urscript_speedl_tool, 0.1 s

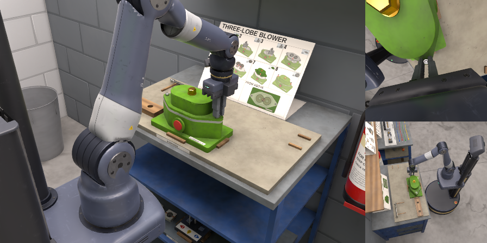R 116 554 949, -1 100 0, 75 0 66, 12. Base. Camera 685, 0 53 85, 100 0 0

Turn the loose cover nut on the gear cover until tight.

speedl(in_tool([0.000, 0.000, 0.000, 0.01, 0.03, 2.18]), a=5)
rq_move(255)
set_base([0.000, 0.000, 0.00])
